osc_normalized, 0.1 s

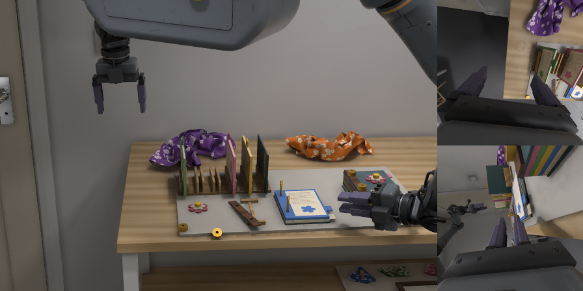R 391 -166 71, 8 98 -17, 11 -17 -98, 19. L 318 397 227, 7 -2 -100, 46 -89 5, 94. Base. Camera -886 -515 731, 82 43 -38, 47 -88 1

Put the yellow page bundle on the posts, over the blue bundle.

[0.013, 0.098, 0.038, -0.074, -0.053, 0.000, 0.45, 0.000, 0.000, 0.000, 0.000, 0.000, 0.000, -1.00, 0.000, 0.000, 0.000]
